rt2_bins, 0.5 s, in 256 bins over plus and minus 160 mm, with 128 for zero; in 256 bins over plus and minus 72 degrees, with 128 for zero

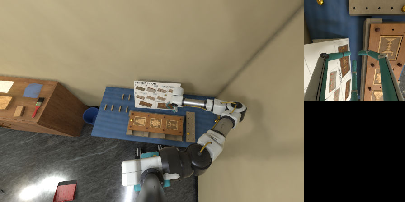R 465 -260 117, 0 0 -100, -71 70 0, 29, tips 0 -21 200, 18 11 200, -18 10 199. Base. Camera 36 -18 1232, 43 -5 -90, -13 -99 0

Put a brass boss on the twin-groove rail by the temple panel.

0 160 35 129 128 128 126 213 128 128 128 128 128 128 128 128 128 128 128 128
